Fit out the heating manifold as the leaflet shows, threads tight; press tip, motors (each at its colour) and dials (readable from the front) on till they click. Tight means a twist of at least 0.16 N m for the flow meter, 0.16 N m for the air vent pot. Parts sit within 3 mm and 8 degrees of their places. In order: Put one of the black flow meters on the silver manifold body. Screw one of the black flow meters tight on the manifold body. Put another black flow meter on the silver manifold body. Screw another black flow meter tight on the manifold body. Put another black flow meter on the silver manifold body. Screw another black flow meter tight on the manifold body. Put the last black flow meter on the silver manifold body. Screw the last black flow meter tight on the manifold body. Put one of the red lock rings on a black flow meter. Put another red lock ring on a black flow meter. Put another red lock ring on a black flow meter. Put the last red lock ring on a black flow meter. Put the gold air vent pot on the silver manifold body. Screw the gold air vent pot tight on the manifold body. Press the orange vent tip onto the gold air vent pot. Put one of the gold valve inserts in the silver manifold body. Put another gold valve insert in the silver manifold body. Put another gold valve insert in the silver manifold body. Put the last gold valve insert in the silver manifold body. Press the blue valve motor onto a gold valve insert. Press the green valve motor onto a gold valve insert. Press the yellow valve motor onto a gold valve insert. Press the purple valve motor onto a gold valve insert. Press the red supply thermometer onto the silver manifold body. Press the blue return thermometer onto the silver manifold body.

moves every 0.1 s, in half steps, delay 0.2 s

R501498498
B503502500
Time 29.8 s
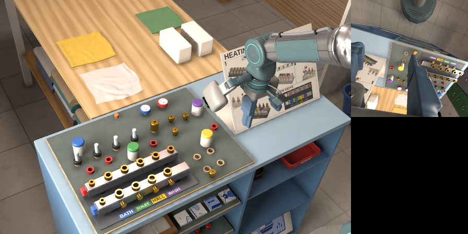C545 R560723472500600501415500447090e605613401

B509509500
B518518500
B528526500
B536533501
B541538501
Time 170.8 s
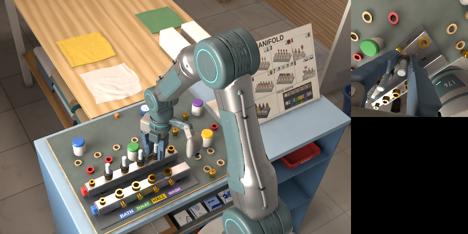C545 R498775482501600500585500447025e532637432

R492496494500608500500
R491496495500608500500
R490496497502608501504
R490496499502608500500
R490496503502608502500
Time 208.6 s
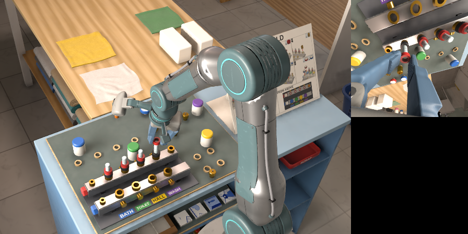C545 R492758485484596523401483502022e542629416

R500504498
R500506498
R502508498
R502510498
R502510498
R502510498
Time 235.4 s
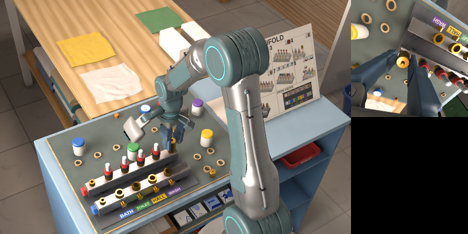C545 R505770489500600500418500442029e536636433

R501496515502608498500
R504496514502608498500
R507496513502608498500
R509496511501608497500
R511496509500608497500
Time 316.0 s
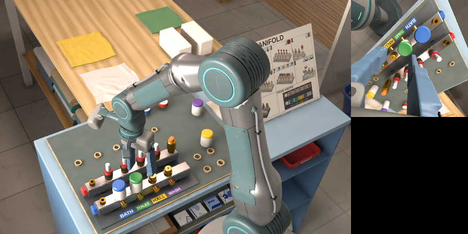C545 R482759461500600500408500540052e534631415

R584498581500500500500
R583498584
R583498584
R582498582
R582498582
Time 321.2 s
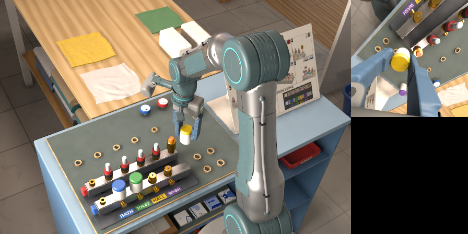C545 R512756489501600501408500540039e544631424

R426500410
R431506419
R443514431
R464526457
R484534479
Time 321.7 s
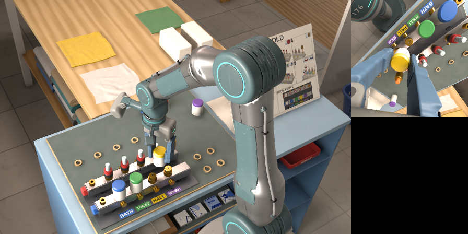C545 R491758465501600500408500540039e539629414

R496524491
R500508496
hold
R502498499
hold
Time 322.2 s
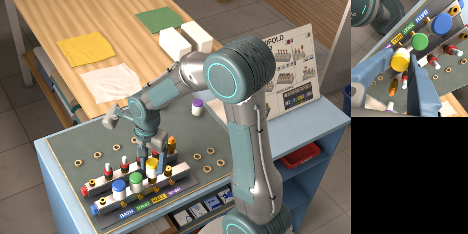C545 R489763462500600500408500540039e536631415

hold
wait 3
R504498500
hold
hold
hold
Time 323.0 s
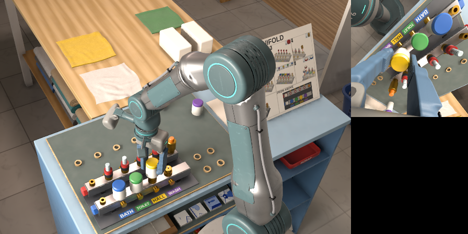C545 R489763462500600500408500540039e536631416

hold
R501502497
R501506497
R501508497
R504508498
R504508498
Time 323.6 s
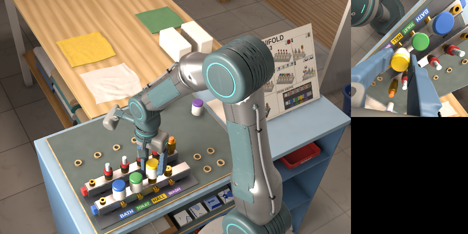C545 R489765462500600500408500540039e535631416

R502508499502500499500
R501508497
R501508497
R502508499
R502508499
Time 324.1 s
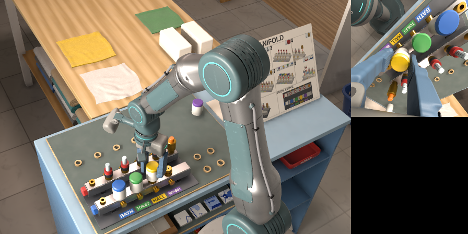C545 R489768462500600500408500540039e533632418

R502508499
R502508499
R504508498
R504508498
R502508499
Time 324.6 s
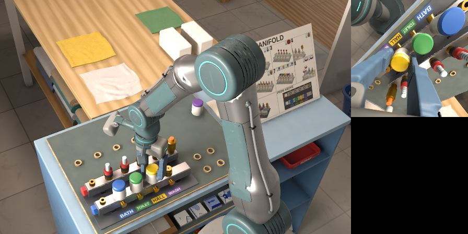C545 R489771462500600500408500540039e532633419

R502506499
hold
hold
R503498501
R503496501
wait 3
R502498499500500500514
R502498499500500500508
hold
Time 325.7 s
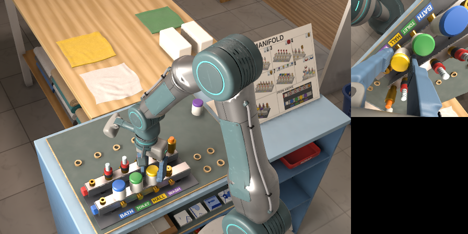C545 R489772462500600500408500540039e531633420

hold
hold
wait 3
R500496500
R498492501
R498474501
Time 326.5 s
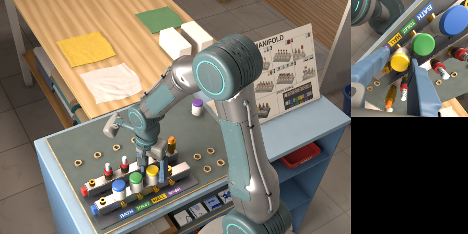C545 R489772462500600500408500540047e531633420

R500456500
R502444499
R503444503500500500506
R508462518500498500500
R517486538500496500500
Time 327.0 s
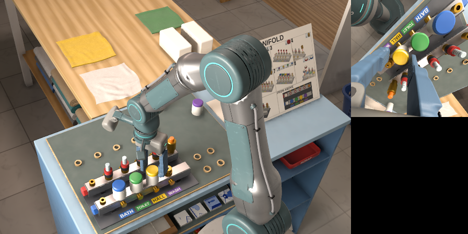C545 R488762462500600500408500540047e537630414

R529498566498492501500
R540498589500490500497
R546498602500488500500
R546498604502488499500
R546498607502488499500
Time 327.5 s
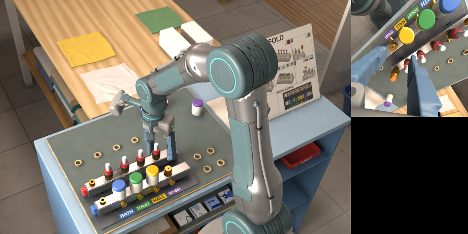C545 R495759479500600500406500534053e538632423

R548498606502488499500
R547498607502488499500
R547498607502488499500
R546498606502486500500
R545500607502486500500
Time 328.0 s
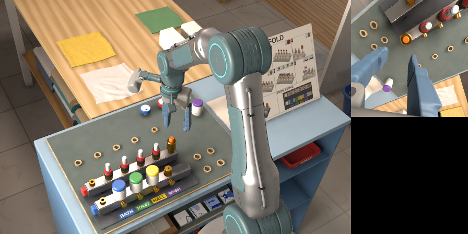C545 R508759509500600499403500523050e539639440

R544502607502488500500
R545508606502488500500
R544530600504488499500
R538550590504490499500
R527556567502492500500
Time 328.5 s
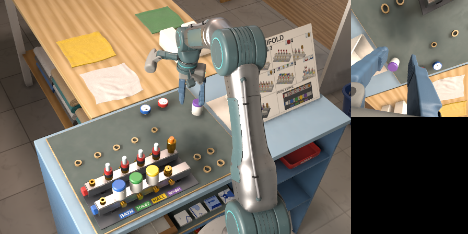C545 R519760535499600499401500512050e542649456

R518548541
R507526517
R500506502
R498498496
hold
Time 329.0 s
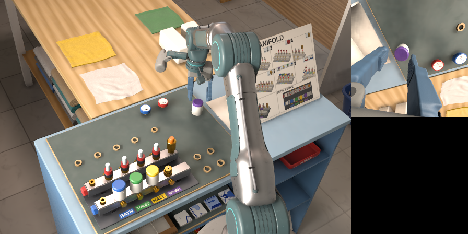C545 R526773552499600499400499506050e543662470

hold
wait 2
R498496496
R496496496
hold
hold
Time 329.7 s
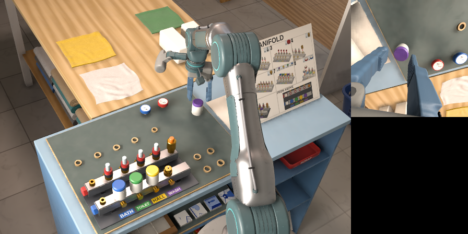C545 R525773551500600500400500506050e543662469

hold
R500506494
R502518494
R502534494
R500542496
R502536496500498498500
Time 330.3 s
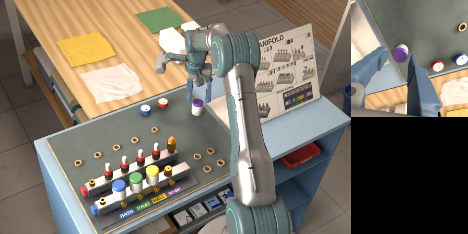C545 R525775551500600500400500506050e543663470

R504522498
R504510498502500500500
R502504496
hold
hold
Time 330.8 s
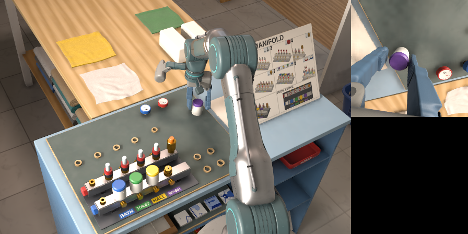C545 R526783551500600500400500506050e542666473

R498496498500500500485
hold
hold
hold
hold
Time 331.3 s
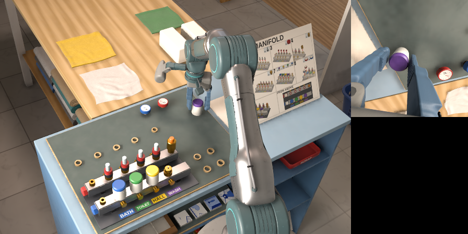C545 R526783551500600500400500506039e542666473

hold
R500498498500500500496
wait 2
R500478496
R500454496
R497424486
R492404472500502500500
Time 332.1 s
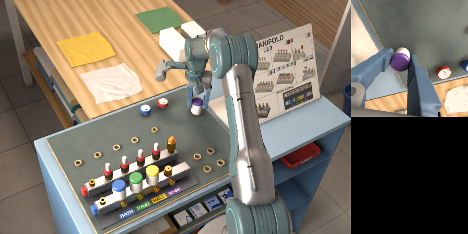C545 R526781551500600500400500506039e542666472

R482396445500506500500
R474406418500510500500
R469432400498512500500
R468460391498514498500
R467484389498514498500
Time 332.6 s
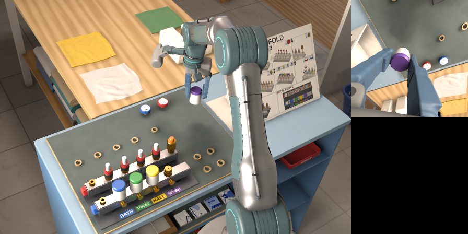C545 R522757537500600502401500511039e543650457

R466494388498514500500
R465498389498514500500
R466498389498512500500
R466498387498512500500
R468498386498514501500
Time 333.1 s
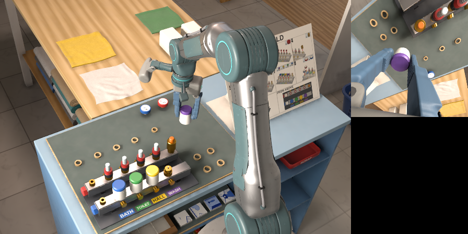C545 R512754505500600501403500525039e542635432

R467498389498514501500
R467502393498514501500
R472514404498512501500
R479528422498508501500
R487538451498506501500
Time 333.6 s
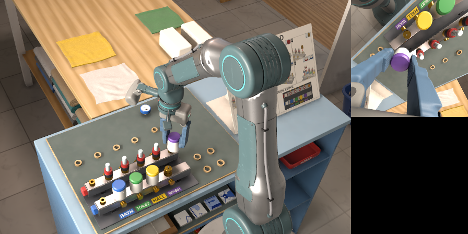C545 R504755479500600501407500536039e543630418

R494538476
R499524492
R500508496
hold
hold
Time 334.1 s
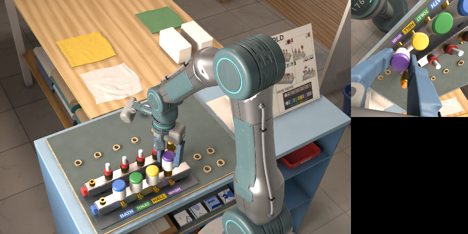C545 R501763470500600500408500540039e540630417

hold
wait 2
R503498501
R504498500
hold
hold
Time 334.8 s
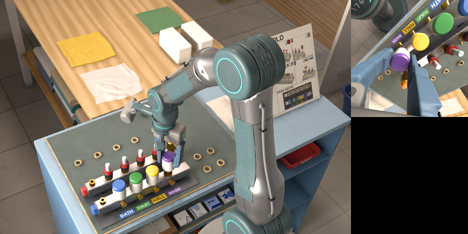C545 R501763470500600500408500540039e540630417

hold
R500500500
R499502498
R499504498
R501506497
R501508497
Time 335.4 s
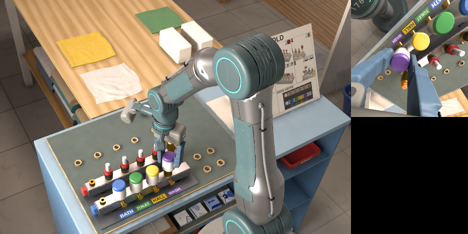C545 R501764470500600500408500540039e540630418

R501508497
R501508497
R502508499
R502508499
R502508499
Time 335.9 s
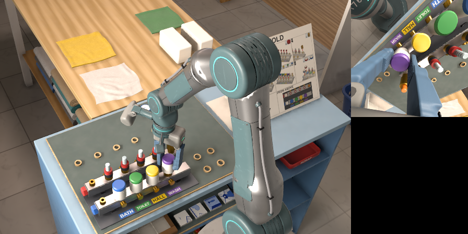C545 R501767470500600500408500540039e539631420

R501508497
R501508497
R501508497
R502508499
R502508499
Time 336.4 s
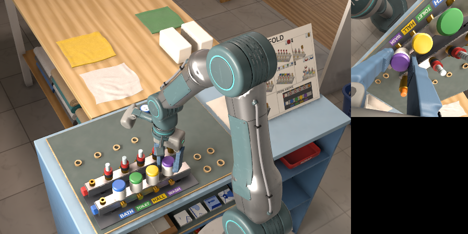C545 R501770470500600500408500540039e537632422

R502508499
R502506499
hold
hold
R502498499
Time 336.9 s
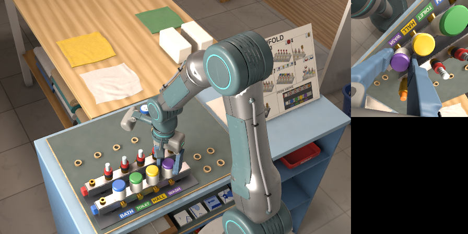C545 R501772470500600500408500540039e536633423

R502496499
hold
hold
R500496500500500500515
R500496500500500500508
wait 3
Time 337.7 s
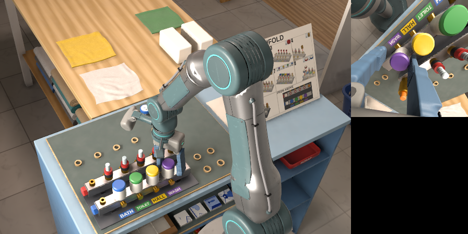C545 R501772470500600500408500540049e536633423

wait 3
R499496498
R497492499
R498476501
R500458500
R502444499
R500444500500500500503
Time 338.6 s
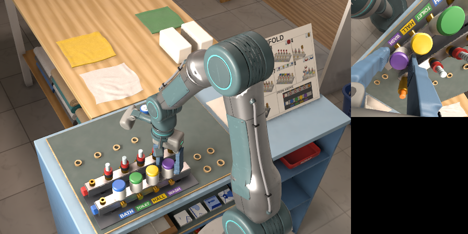C545 R500768470500600500408500540047e538631420

R499464507
R500486520
R498498549
R495498574
R494498596
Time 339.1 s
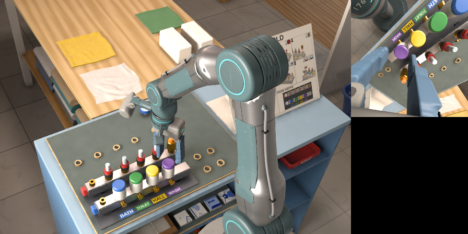C545 R500759473500600500408500540050e540630419

R493498608
R492500612
R492498612
R492498612
R492498612
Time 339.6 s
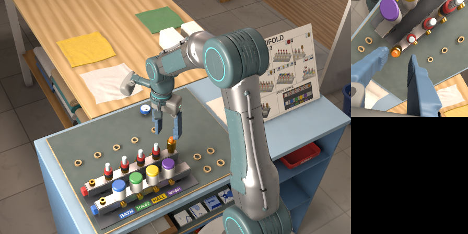C545 R498759501500600499408501540050e534639437

R492500612
R493504614
R493522614
R492542612
R492564606
